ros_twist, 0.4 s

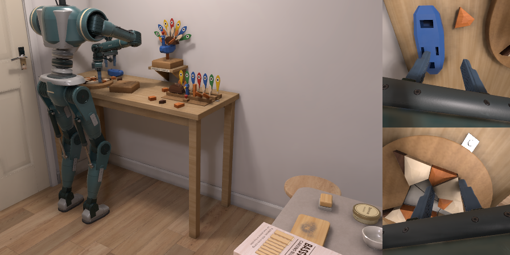R 294 41 45, -1 0 -100, -71 -71 0, 45. L 517 161 91, -1 0 -100, -97 26 1, 56. Base. Camera -1414 -1844 643, 78 52 -36, 56 -83 0

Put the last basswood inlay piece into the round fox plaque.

right_twist: {linear: {x: 0.000, y: 0.000, z: -0.002}, angular: {x: 0.00, y: 0.00, z: 0.00}}
right_gripper: {position: 0.060}
left_twist: {linear: {x: 0.000, y: 0.000, z: 0.000}, angular: {x: 0.00, y: 0.00, z: 0.00}}
left_gripper: {position: 0.056}
cmd_vel: {linear: {x: 0.000, y: 0.000}, angular: {z: 0.000}}
